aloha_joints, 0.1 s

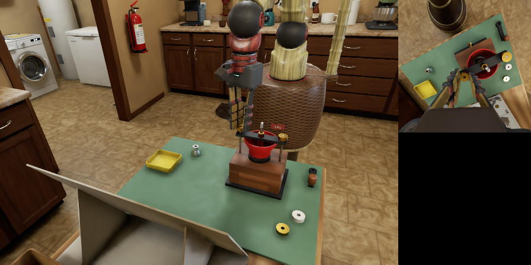R joints 7 16 26 86 0 52 -160, 626 -70 1039, 0 0 -100, 44 90 0, 24. Torso joints 254. Camera 1267 78 1399, -79 -35 -51, -38 93 -5
[0.118, 0.278, 0.452, 1.500, -0.003, 0.906, -2.798, 0.18, 0.254]

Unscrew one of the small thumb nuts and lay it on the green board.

[0.119, 0.289, 0.423, 1.520, -0.003, 0.905, -2.798, 0.14, 0.254]
